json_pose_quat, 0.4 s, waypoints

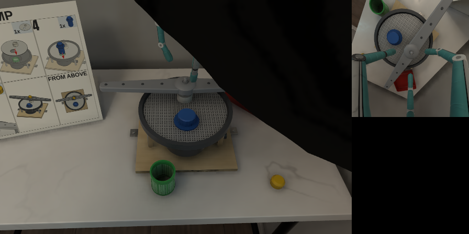R 539 -304 199, -1 0 -100, 100 8 -1, 83, tips 0 -48 199, 42 24 199, -41 24 199. Base. Camera 66 -258 560, 66 -2 -75, -2 -100 1
{"arm": {"position": [0.539, -0.304, 0.199], "rotation": [0.003, -0.679, -0.734, 0.003], "gripper": 0.083, "thumb": [0.000, -0.048, 0.199], "index": [0.042, 0.024, 0.199], "middle": [-0.041, 0.024, 0.199]}, "base": [0.000, 0.000, 0.000]}

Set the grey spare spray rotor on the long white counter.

{"arm": {"position": [0.547, -0.296, 0.152], "rotation": [0.001, -0.700, -0.714, 0.000], "gripper": 0.084, "middle": [-0.042, 0.024, 0.199]}}
